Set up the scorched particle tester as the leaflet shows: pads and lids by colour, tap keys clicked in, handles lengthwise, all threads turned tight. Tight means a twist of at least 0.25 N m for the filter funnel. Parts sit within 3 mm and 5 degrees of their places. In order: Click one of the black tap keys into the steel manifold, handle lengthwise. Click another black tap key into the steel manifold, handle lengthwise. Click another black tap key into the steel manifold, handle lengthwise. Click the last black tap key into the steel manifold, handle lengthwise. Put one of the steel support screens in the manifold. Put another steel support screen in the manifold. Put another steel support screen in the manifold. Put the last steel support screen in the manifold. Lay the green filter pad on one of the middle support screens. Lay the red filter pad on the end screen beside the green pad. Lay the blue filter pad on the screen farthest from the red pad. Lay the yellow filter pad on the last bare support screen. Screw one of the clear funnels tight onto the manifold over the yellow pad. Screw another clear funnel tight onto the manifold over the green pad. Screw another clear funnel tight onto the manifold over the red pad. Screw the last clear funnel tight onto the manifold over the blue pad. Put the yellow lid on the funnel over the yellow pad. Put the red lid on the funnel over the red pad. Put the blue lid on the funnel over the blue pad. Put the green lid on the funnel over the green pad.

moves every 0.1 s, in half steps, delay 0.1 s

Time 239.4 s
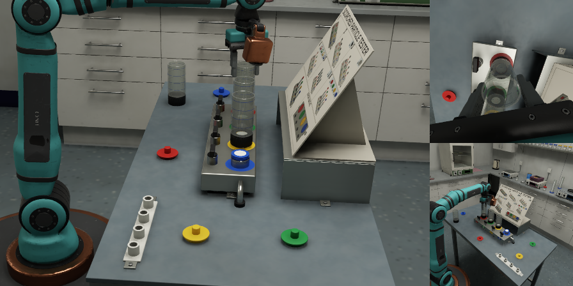C527 R523652652500600500599500510057

R499500503499636498500
R499500503499636498500
R499500503499634498500
R499500503499616498500
R501500502499594498500
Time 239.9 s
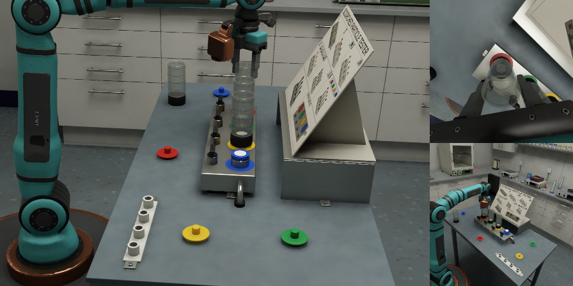C527 R523653652500600500562500421057

R500500500499558498500
hold
hold
hold
hold
R501500502499500498514
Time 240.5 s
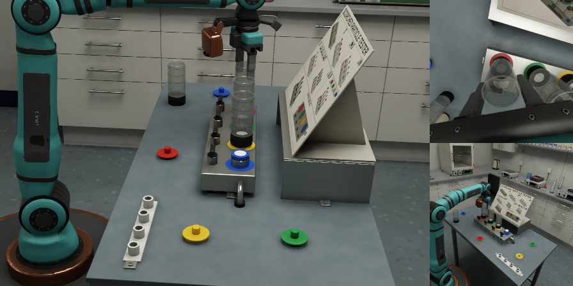C527 R523653652500600500540500408057

hold
hold
R496496499
R495496498500480500500
R496496499500444500500
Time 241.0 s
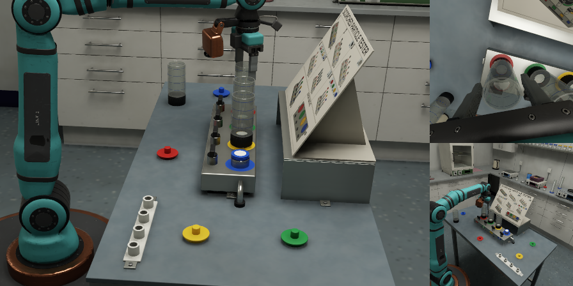C527 R523653653500600500543500410071

R497498499498406501500
R498496501498382501500
R497496499500370500500
R497496499500366500500
R496498499500364500500
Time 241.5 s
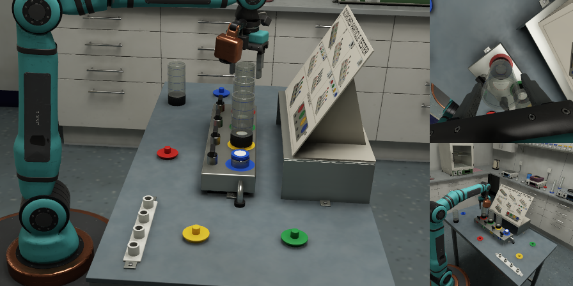C527 R524653652500600500596500473071

R496498501499364498500
R498498501500364500500
R497496499500366500500
R497496499500366500500
R496498499500364500500
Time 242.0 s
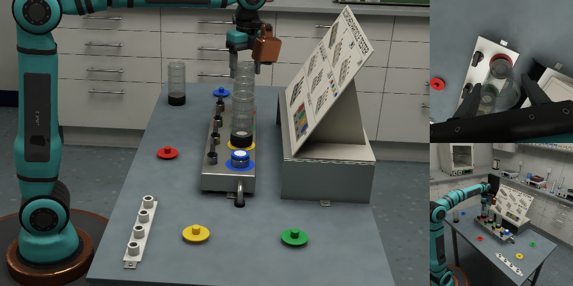C527 R524653653500600500572501570071

R496498499500364500500
R497498499500364500500
R497496499500366500500
R497496499500366500500
R498496501500364500500
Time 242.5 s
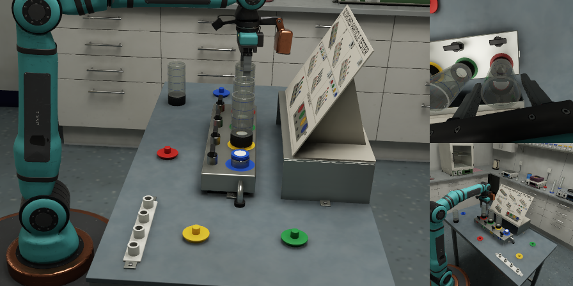C527 R523653652500600499476501597071

R498498501502364499500
R497498499502364499500
R496498499500366500500
R496496499500364500500
R498498501498364501500
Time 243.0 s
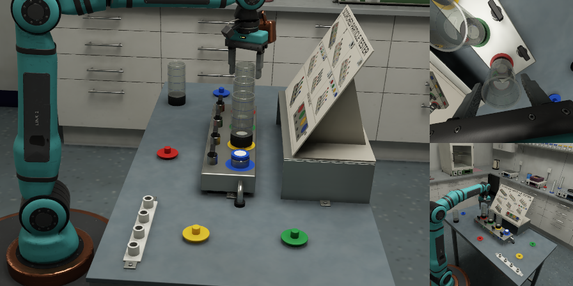C527 R523653653501600500404501528071

R497498499501364502500
R497498499501366502500
R497496499501366502500
R497496499498364501500
R498498501498368501500
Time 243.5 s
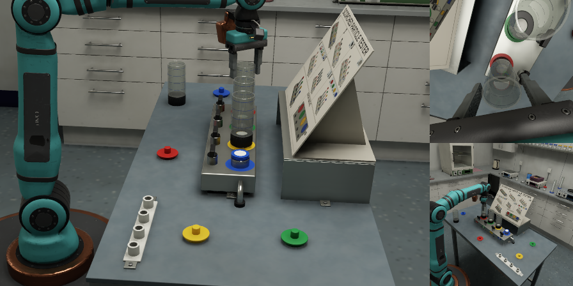C527 R523653652500600500428500431071

R498498501500376500500
R498498501500406500500
R497496499500446500500
hold
hold
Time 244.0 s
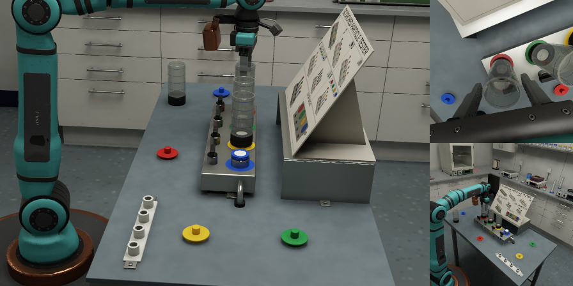C527 R523653653500600500483500401071

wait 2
R496498499500500500460
R496498499500500500460
R496498499500500500460
R498498501500500500490
R498498501500520500490
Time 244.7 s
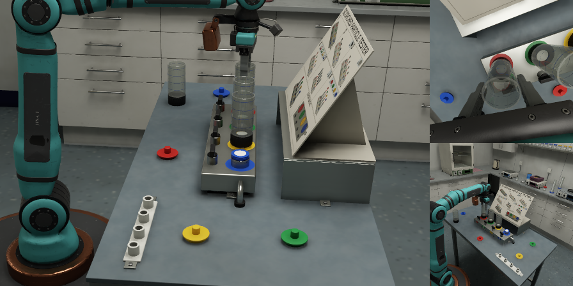C527 R523653652500600500483500401058

R498498501500556500490
R498498501500594500500
R498498501500620500500
R498498501499632498500
R498498501499636498500
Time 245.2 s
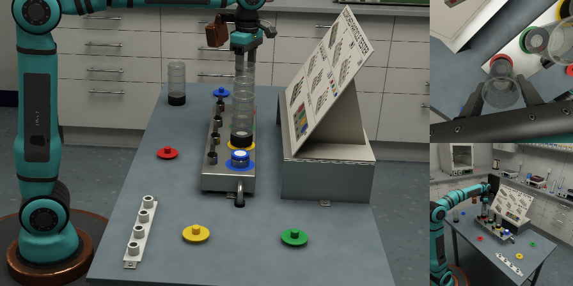C527 R523653652500600500432500426058

R498498501499636498500
R498498501499636498500
R498498501499636498500
R498498501499638498500
R498498501499638498500
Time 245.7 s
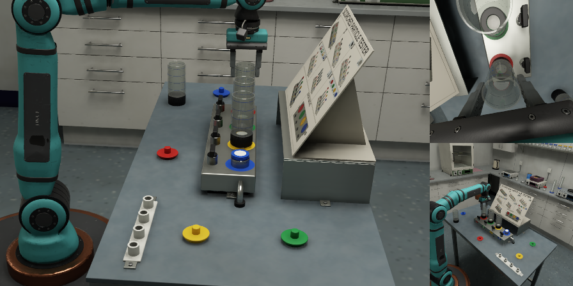C527 R523653652500600500402500521058

R499498503499638498500
R499498503499636498500
R498498501499636498500
R500498500499636498500
R500498500499638498500
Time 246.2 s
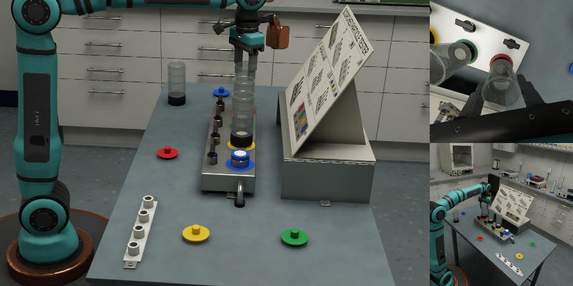C527 R523653652500600500469500595058

R500498500499638498500
R500498500499638498500
R500498500499636498500
R500496500499636498500
R500496500499636498500
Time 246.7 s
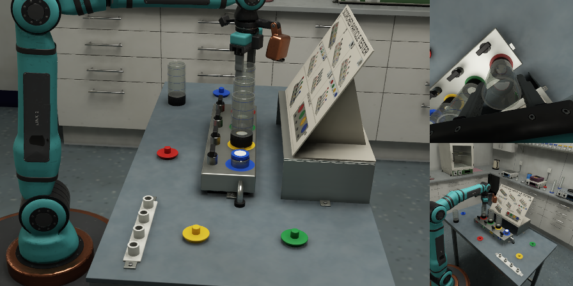C527 R523653653500600500567500574058

R500496500499638498500
R498496501499638498500
R498496501499638498500
R498496501500636500500
R497496499500636500500
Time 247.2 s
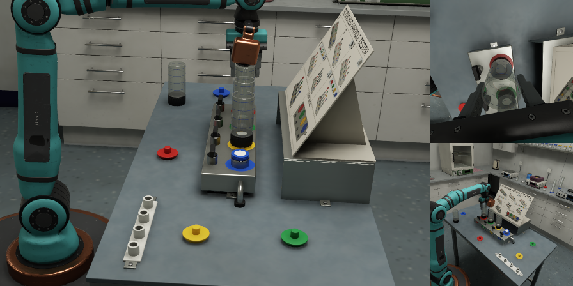C527 R523653653500600500598500479058

R497496499500630500500
R497496499500624500500
R498496501500596500500
R498496501500556500500
hold
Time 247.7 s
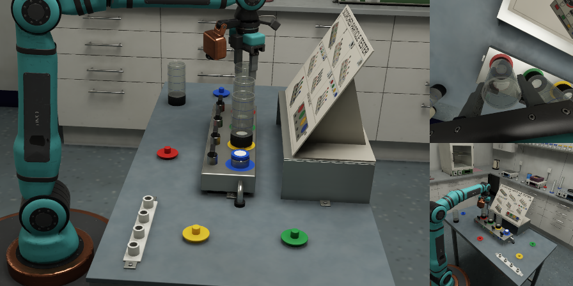C527 R523653652500600500544500410058

hold
hold
hold
R498496501500500500513
hold
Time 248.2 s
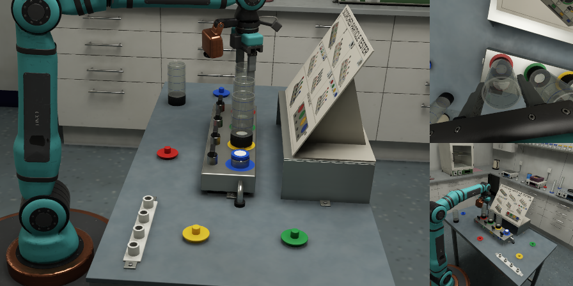C527 R523653653500600500540500408070

hold
hold
R496498499500478500500
R496498499500440500500
R497498499500404500500
R497496499500380500500
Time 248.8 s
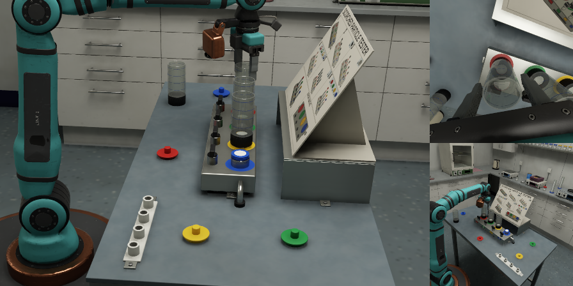C527 R523653653500600500558500418071

R497496499500370500500
R496496499499366498500
R497498499499364498500
R497498499499364498500
R498498501498364501500
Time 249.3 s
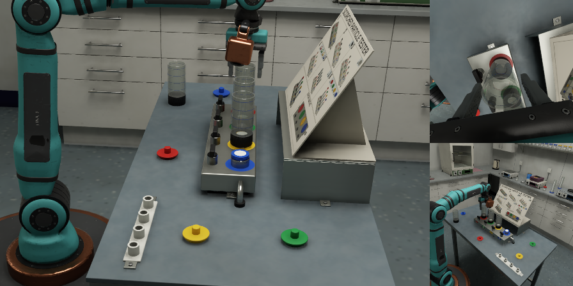C527 R523653652500600500600500505071

R498498501498364501500
R496498501500364500500
R496496499500364500500
R496496499500366500500
R497496499500366500500
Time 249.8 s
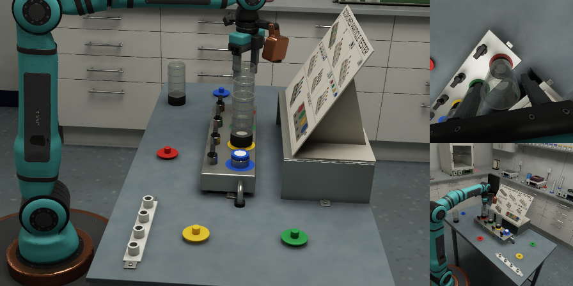C527 R523653653500600499545501589071

R497498499500364500500
R497498499500364500500
R497498499500364500500
R497496499500366500500
R497496499500366500500
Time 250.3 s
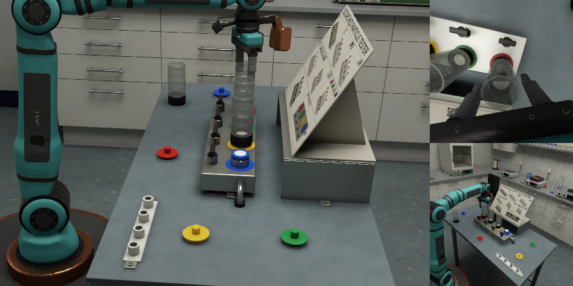C527 R523653653500600499446501584071

R497496499501364502500
R497498499501364502500
R498498501501364502500
R496498501500366500500
R496498499500364500500
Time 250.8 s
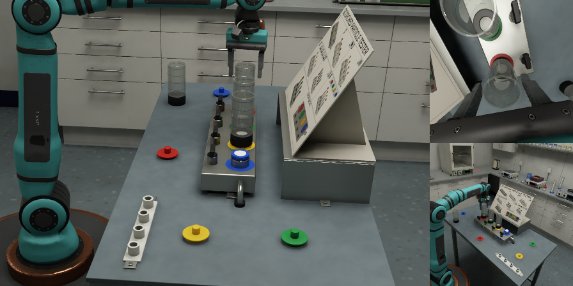C527 R523653653500600499400500495071

R497498499500364500500
R497498499501364502500
R498496501499370503500
R498496501498376501500
R498496501500404500500
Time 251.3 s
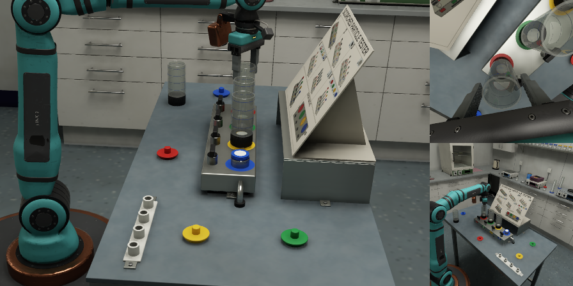C527 R523653653500600500453500412071

R497498499500444500500
R497498499500478500500
hold
hold
hold
